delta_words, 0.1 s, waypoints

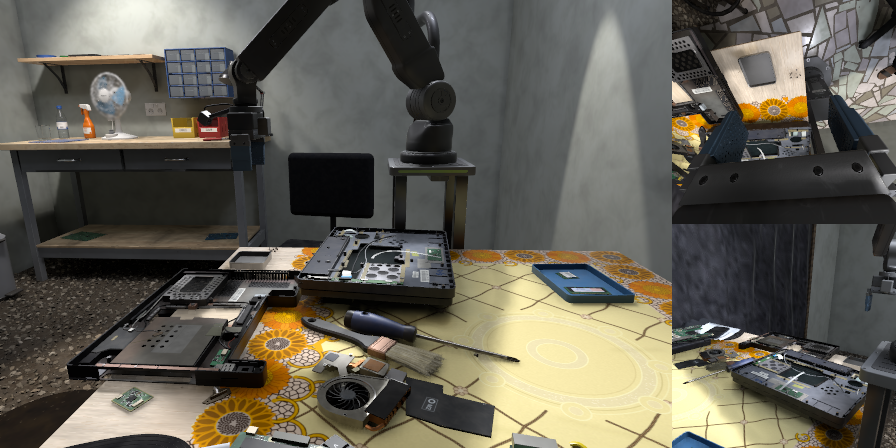R -189 104 934, 0 100 0, 9 0 100, 94. Camera 1032, 0 25 97, 100 2 0

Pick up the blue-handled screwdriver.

hold
